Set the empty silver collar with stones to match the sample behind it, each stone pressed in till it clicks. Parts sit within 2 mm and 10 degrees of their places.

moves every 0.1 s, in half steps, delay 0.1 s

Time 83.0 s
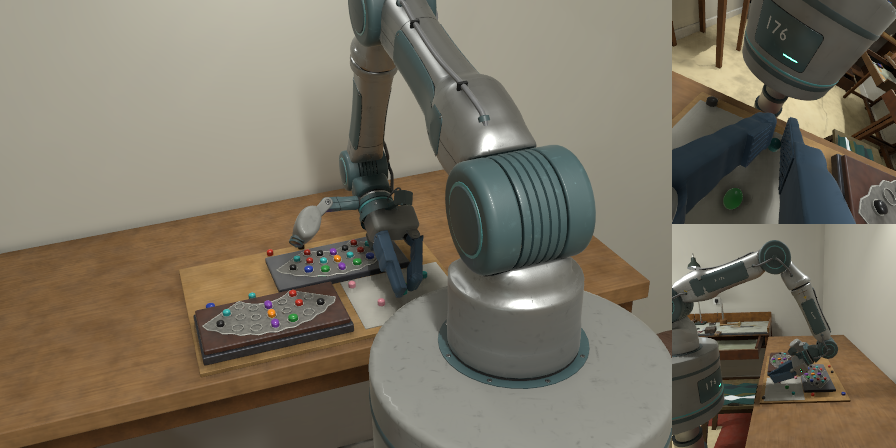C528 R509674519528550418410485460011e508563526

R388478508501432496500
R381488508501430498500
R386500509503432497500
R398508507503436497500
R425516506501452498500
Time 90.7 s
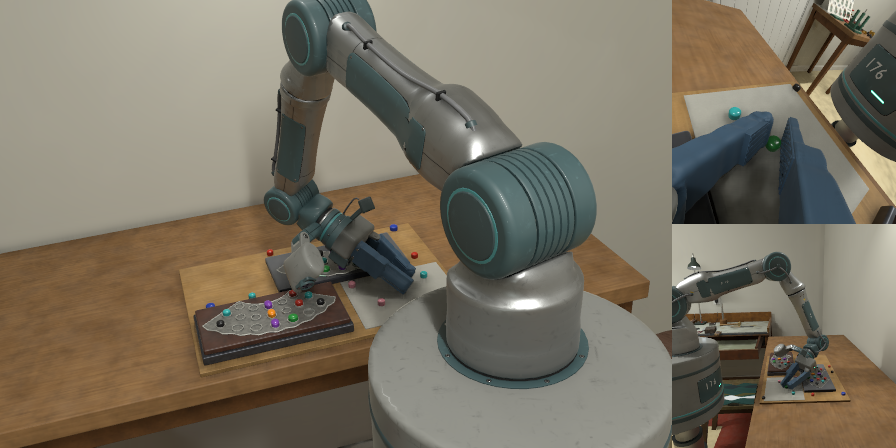C528 R516683533575550456457487411014e491570522

R494478495
R476464488
R448458474502498499500
R421462459501496498500
R404470451501496498500
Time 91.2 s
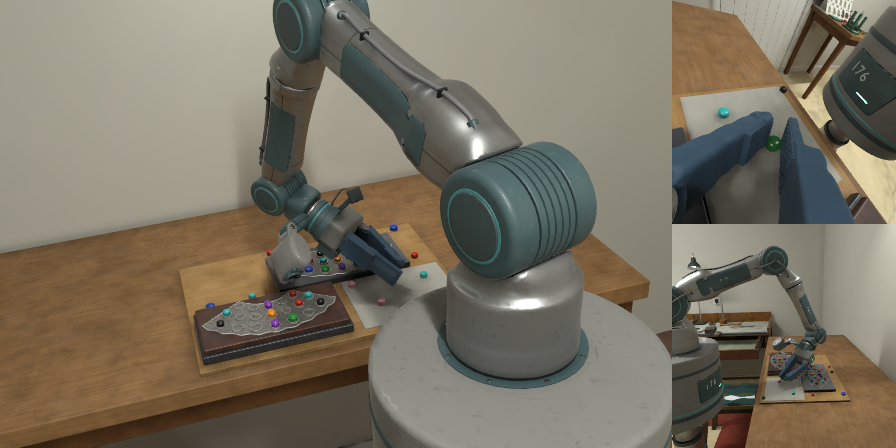C528 R510676530575550458458488410014e489564518

R399480447501498498500
R397486447502498499500
R394492446502498499500
R394496446502498499500
R394500446502496499500
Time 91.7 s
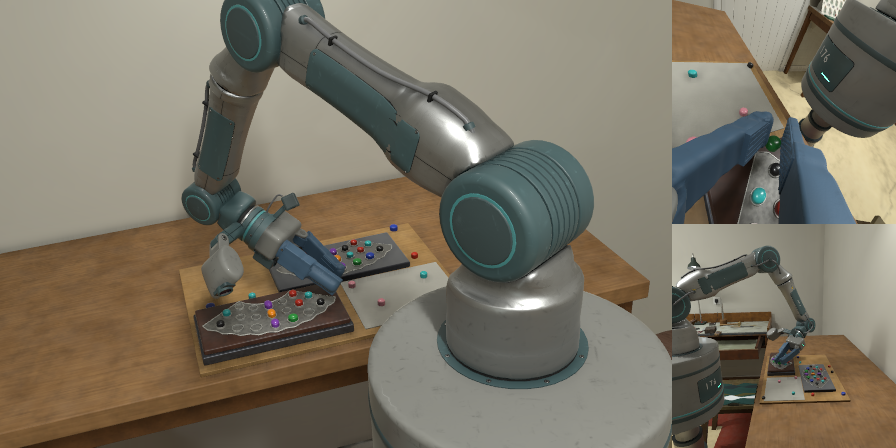C528 R484671516578550462461491408014e474562505

R396502445502496499500
R399506447
R404510451501498498500
R427516463
R463522480500498500500
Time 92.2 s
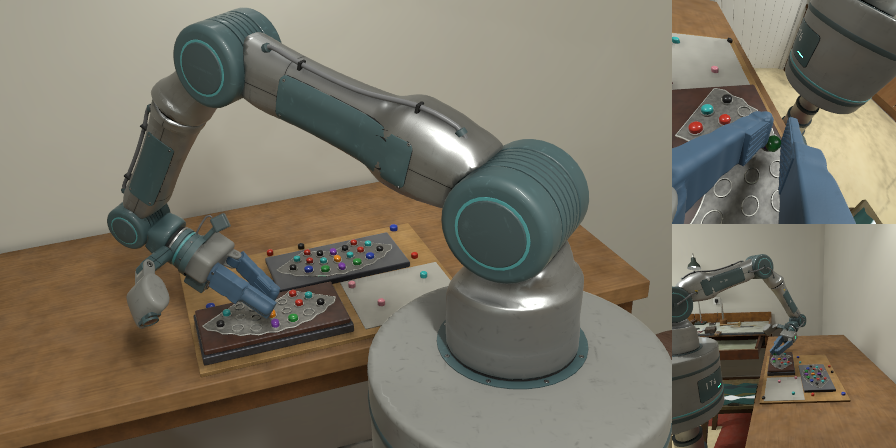C528 R458672502580549466465493407014e459570491

R491520497
R501514502
hold
hold
hold
hold
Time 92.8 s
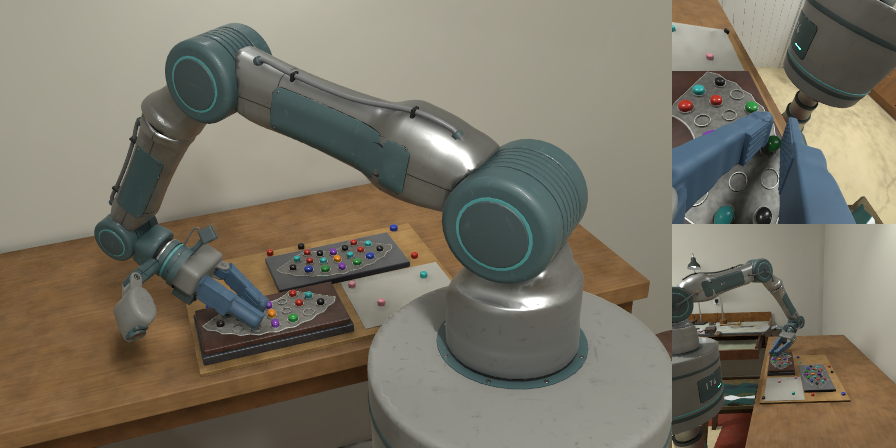C528 R457674501580550466465492407014e458572490

hold
R501502502
R501502504
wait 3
R498506501
R498510501
R500514500
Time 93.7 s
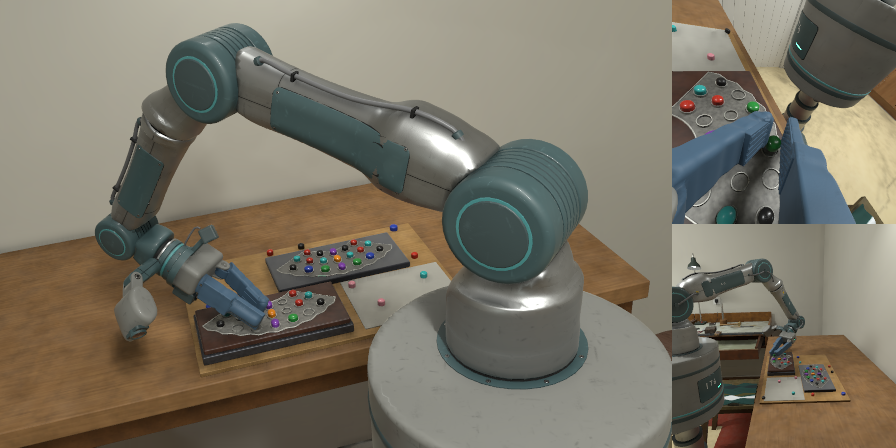C528 R456675502580550466465492407014e458573491

R501514502
R501512502
hold
R500506500
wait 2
R501504502500500500510
